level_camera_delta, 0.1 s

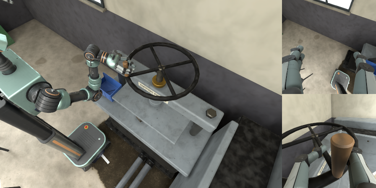R -48 663 581, 93 31 -19, -20 1 -98, 13, tips 0 -15 145, 12 14 147, -12 16 147. L -882 506 1001, 13 77 62, 97 4 -24, 126, tips 0 75 145, 12 -74 147, -12 -74 147. Camera 1247, 0 85 52, 100 0 0

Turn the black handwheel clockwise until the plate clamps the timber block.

R500503562500487504497t500500501i500499500m500493498 L501500502500500500500
